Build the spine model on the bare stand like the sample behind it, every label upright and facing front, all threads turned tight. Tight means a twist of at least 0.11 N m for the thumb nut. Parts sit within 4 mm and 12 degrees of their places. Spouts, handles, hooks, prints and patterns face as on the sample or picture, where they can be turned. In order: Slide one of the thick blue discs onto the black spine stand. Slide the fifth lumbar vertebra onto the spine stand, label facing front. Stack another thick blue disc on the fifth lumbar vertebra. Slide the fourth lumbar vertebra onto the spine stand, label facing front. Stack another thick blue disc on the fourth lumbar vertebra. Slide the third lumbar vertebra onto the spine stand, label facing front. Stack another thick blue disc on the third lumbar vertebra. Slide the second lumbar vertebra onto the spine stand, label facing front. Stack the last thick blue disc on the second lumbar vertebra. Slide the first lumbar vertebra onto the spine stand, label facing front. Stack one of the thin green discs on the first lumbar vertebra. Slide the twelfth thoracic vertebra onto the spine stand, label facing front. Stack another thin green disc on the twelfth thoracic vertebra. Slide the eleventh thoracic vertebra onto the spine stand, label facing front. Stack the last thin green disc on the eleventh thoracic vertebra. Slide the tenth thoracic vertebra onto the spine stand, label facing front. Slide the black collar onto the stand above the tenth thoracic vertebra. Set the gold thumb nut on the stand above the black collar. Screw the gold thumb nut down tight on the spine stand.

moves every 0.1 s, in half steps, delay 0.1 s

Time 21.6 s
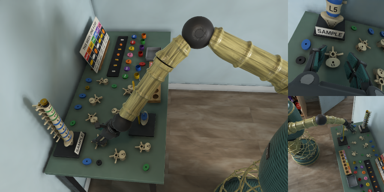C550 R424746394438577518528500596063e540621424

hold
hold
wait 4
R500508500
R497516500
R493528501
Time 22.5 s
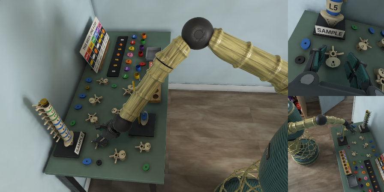C550 R424748395438577518528500596063e539623424

R493536501
R494536500
R496528501
R497516500
R500508500
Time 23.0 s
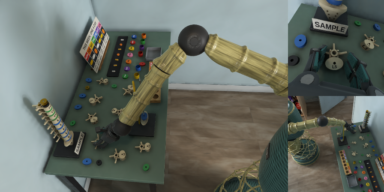C550 R422756395438577518528500596063e536629423

R500502500
hold
hold
R500500500500500500476
hold
hold
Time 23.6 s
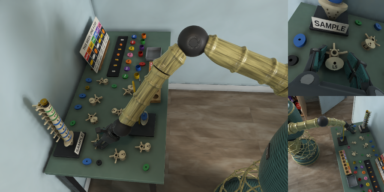C550 R422756395438577518528500596050e536630424

hold
hold
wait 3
R499494498
R499488498
R502472499
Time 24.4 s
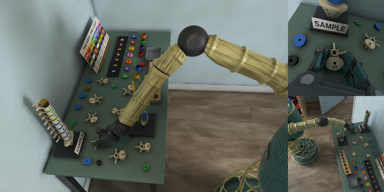C550 R422755395438577518528500596049e536629423

R504452499
R510432497500498500500
R525416492
R536406490500498500500e542422512
R542404491e549420514
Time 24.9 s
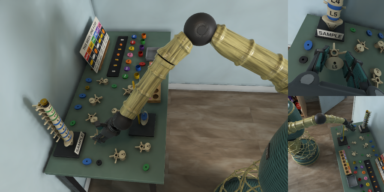C550 R427736393438576517526500597049e544613425

R543404492502498499500e550422510
R543402495
R543402498
R543402501
R542402506e562436518
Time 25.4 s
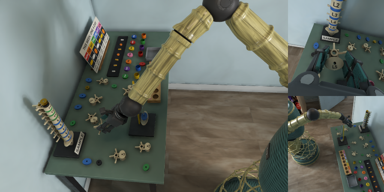C550 R440706392437576517525500597049e559591427

R542402512e568442524
R543402516499502498500e569444523
R542404519e569448523
R543406526500504500500e573454527
R547410534500506500500e576460530
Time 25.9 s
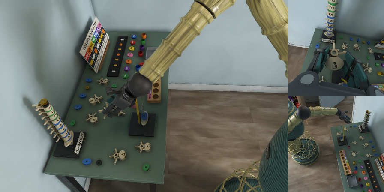C550 R451682397438576517527500596049e579576434

R549414539500506500500e577464532
R553418544502506499500e580468535
R558428550502506499500
R562438555499506498500
R563450552499506498500e579484538
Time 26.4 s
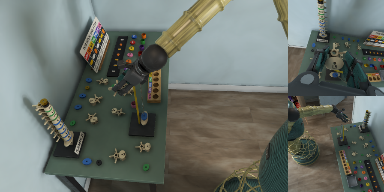C550 R467661409439576520531500595049e601568443

R557462546502506499500e570490532
R548474538502506499500e556494526
R537482529
R527490519
R515494511500502500500
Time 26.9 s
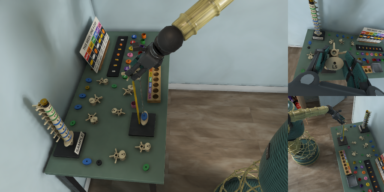C550 R479654419440576522535500594049e616566450

R505498503
hold
hold
hold
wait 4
R500506500
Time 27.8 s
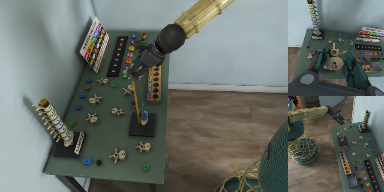C550 R480654419440576523535500593049e617566450

R501512502
R500520500498502501500
R500524500
R500520500
R502514499e494504502
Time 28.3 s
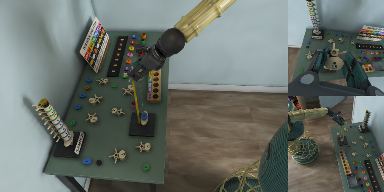C550 R480659420440576523536501593049e615566450

R502510499e495504504
R500506500e497502503
hold
hold
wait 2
R502508499
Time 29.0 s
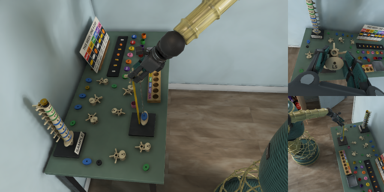C550 R480661420440576523536501593049e614567450

R502518499
R499534498
R499550498e476510500
R500568500e469516503
R501580502e461520504
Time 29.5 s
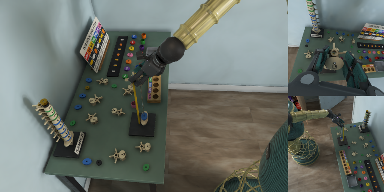C550 R479670419440576523536501593049e609569450

R502590499e454524505
R502596499e448532510
R502600499e445542515
R502600499e444550521
R502598499
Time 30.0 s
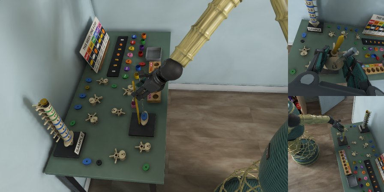C550 R480696420440576523536501593049e594579453

R502596499
R502594499
R502588499
R502574499
R502558499
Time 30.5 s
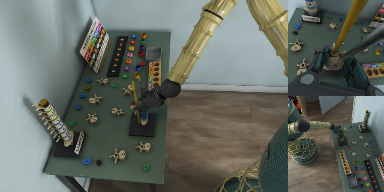C550 R479722420440576523536500593049e581595459

R502544499
R502532499
R502518499
R502508499
hold
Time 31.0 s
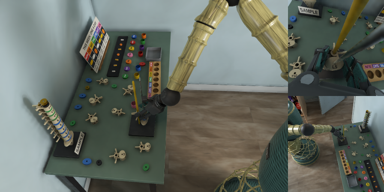C550 R479732420440576523536500593049e577602461

hold
R502500499500500500511
hold
hold
hold
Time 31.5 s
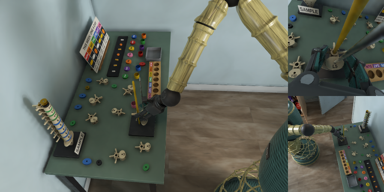C550 R480733420440576523536500593060e576602462

R500498500
hold
R504498499
R512496495
R526492488
R545488482
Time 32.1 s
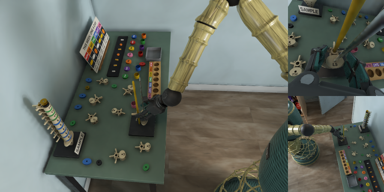C550 R483732418440576523536501593060e578601462

R555484475500502500500
R555482466500504500500
R529480454500512500500e486476468
R486478441500520500500
R449480433500526497500
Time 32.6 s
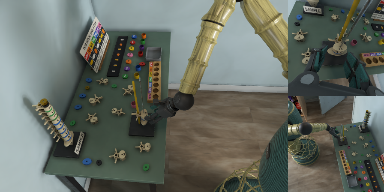C550 R490726406442576530547501588060e576596456

R423482437500528497500
R412486443500528497500
R407492450499528498500
R401498455500526500500e432530427
R398504461500524500500e433542434
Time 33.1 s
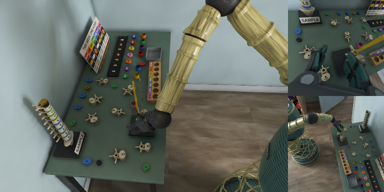C550 R467723393453577542567500574060e556598432

R399510465500524500500e434550435
R401514467500524500500e436558437
R402522468500522500500e438564437
R399528468500518503500e440570433
R401532467501518504500e443578430
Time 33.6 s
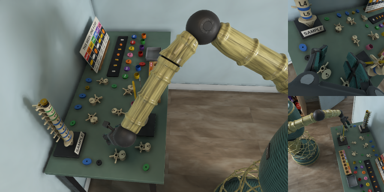C550 R439728383464578551582500558060e539615414

R405536465501518502500e446588428
R406540464501516502500e449594422
R410542466503514503500e457598421
R420542465503512503500e462602422
R432540469503510503500e473596426
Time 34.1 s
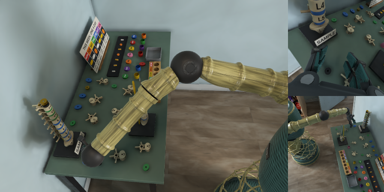C550 R415739373473578557590499544060e525642392

R448536476503510503500e480588433
R464530483503508503500
R477524491503504503500
R489514499
R496506501503500503500
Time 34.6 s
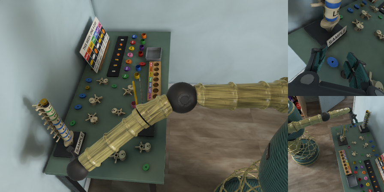C550 R406747368477577559593499537060e522660379

hold
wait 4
R500500500
hold
hold
R501506502
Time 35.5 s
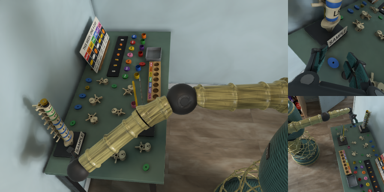C550 R406747368476576560593500537060e522660378

R500514503
R498526504
R500534506
R500534506
R498526504
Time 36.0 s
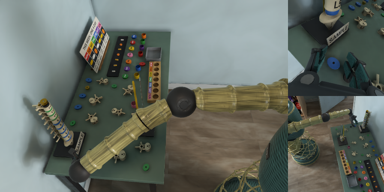C550 R405754370476576560593500537060e522665378

R498516501
R500506500
R500502500
hold
hold
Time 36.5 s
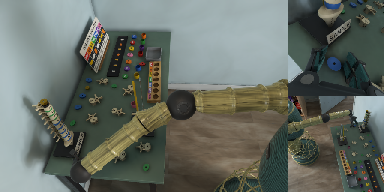C550 R405757370476576560593500537060e522667377

hold
R502498499500500500475
hold
hold
hold
hold
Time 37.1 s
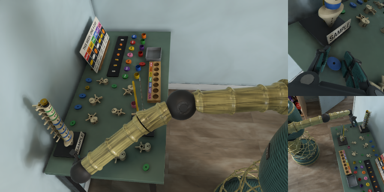C550 R405757370476576560593500537044e522667377

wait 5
R500496500
R500488500
R501470502e502480514
R501450502
R509432508500492500500
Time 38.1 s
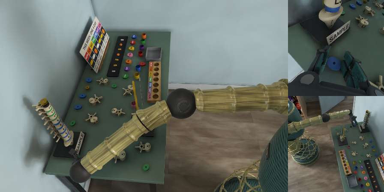C550 R405752370476576560593500537043e522662379

R526420512500478500500
R541412520499470498500e526368586
R550410528499466498500e538370594
R554412530499466498500e549374592
R556410531499466498500e557382588
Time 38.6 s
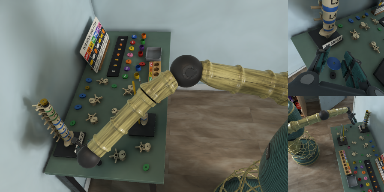C550 R414730375461576553581500559043e531628400

R554410533499466498500e561396587
R555412534500466497500e567408588
R554414535500468497500e573418585
R554414535499468498500e577426584
R554414538499468498500e581434586
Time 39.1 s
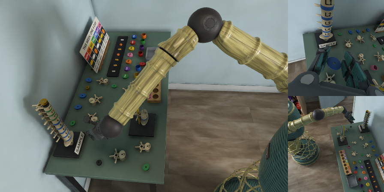C550 R429706384447576538558500581043e549603424

R555414540499468498500e584442586
R555416540499470498500e588454585
R553416541499470498500e591464585
R555418543500468497500e593472584
R557420546500468497500e594480585
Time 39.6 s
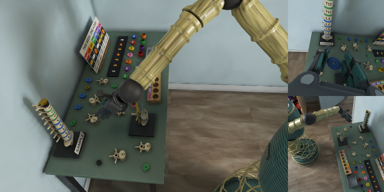C550 R446680396438577519529500596043e574590447

R560422546499468498500e598490587
R561428547499468498500e600502586
R566434549499468498500e600514586
R570442551500468500500e600526586
R570452548500468500500e594534583
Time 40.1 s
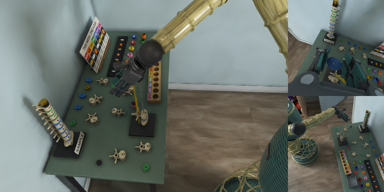C550 R462662407436577501502500600043e601591470

R566464544500472500500e582540572
R555478537499476498500
R542490527499482498500
R530496519500488500500
R516498510500492500500
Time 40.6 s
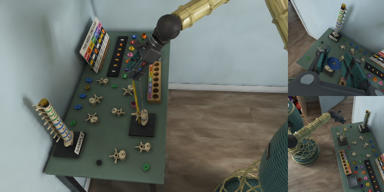C550 R478655417437576487480500598043e619600485

R508498503
hold
hold
hold
hold
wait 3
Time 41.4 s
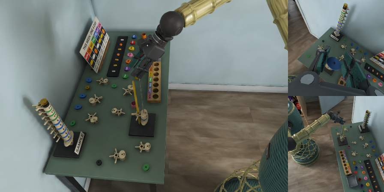C550 R480655418437577485477500597043e620601486

R502506499
R502514499501502502500
R502522499
R502524499501500502500
R500522500
R500516500e495508504
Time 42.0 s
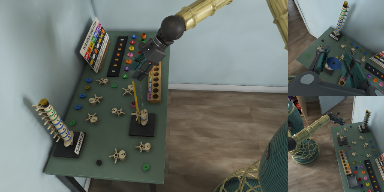C550 R480660418436576486478499598043e619601486

R500510497e497508503
R500506497e498504501
hold
hold
R500500500
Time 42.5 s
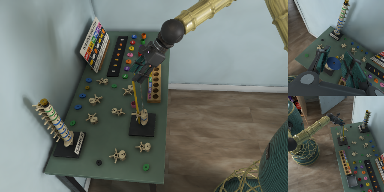C550 R480662418436576486478499598043e619602486

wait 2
R502508499
R502520499
R500538500
R499554498e488514505
R499572498e482522507
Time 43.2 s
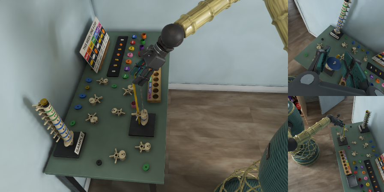C550 R480670418436576486478499598043e617604487

R500586500e478526508
R502596499e475528508
R502602499e472532508
R502602499e470538508
R500602500e468542509
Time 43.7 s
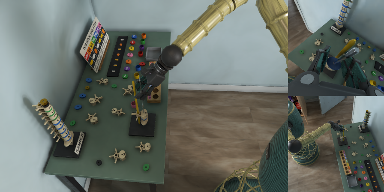C550 R480699418436576486478499598043e610613489

R500598500e468546512
R502594499e471550512
R502582499
R502568499
R502550499
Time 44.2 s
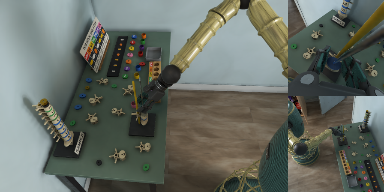C550 R480722419437576487478499598043e603625492

R502536499
R502520499
R500508500
R500502497
hold
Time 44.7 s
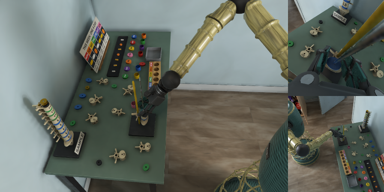C550 R480726419436576487478499598043e601629492

hold
R500502500500500500519
hold
hold
hold
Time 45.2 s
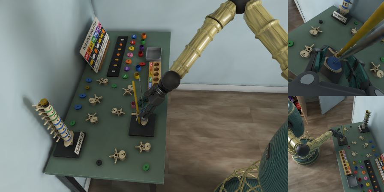C550 R480727419436576487478499598063e601629492

hold
R500498497
R502498499
R508498501
R518496503
R535490507
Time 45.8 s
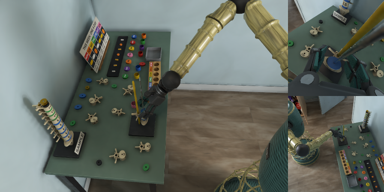C550 R481727419436576487478499598063e603629493

R550486512
R555484524
R548484538500498500500
R526484562499494498500
R505488585500492497500e556484510
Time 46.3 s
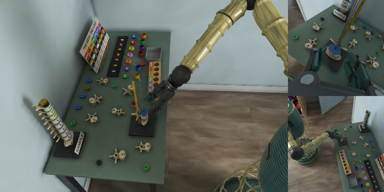C550 R494723426436576486477499597063e620627498

R489492598502492499500e546488508
R481500601502492499500e531494505
R469508600499494498500e514510507
R460516595499494498500e502532512
R450526590500494500500e488548513
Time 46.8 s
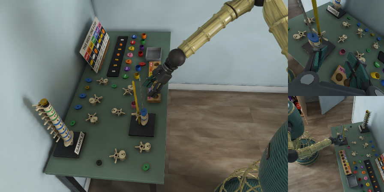C550 R489722453438576481470500595063e626629501

R444532582501492502500e475556511
R438538572501492502500e462562508
R431540564501490502500e454568505
R428540561501486502500e452574502
R433542560500484500500
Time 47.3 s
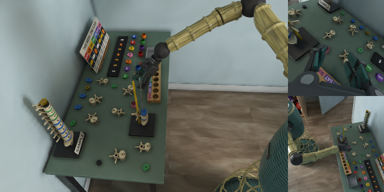C550 R472732475441576475461500592063e616648503

R445540552500484500500
R458538543501484502500
R475536526501486502500
R488532513501492502500
R495522504503496500500
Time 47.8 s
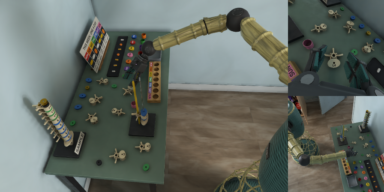C550 R460743487445576466448501586063e606662501

R500510500
hold
R502500499500500500500
hold
hold
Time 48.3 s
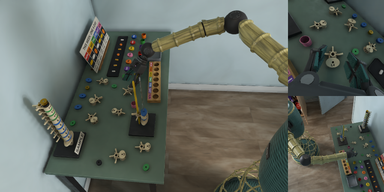C550 R460746487446577466447500585063e605663501

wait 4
R499498498
hold
R500498497
hold
hold
hold
R500506497
R499516496500502500500
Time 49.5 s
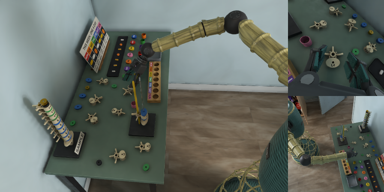C550 R460747487446577466447500585063e605663501

R496528495
R495538494
R496538495e490528498
R497530497
R497518497
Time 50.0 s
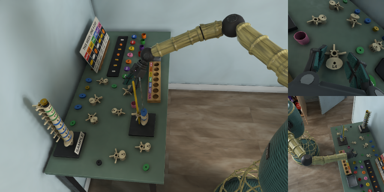C550 R459756486445577467448500585063e603668500

R497508497
hold
hold
hold
R502498499500500500475
hold
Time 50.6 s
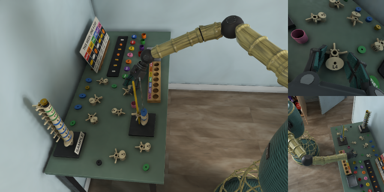C550 R459756486445577467448500585053e602669500

hold
hold
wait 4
R499496498
R499488498
R499472498
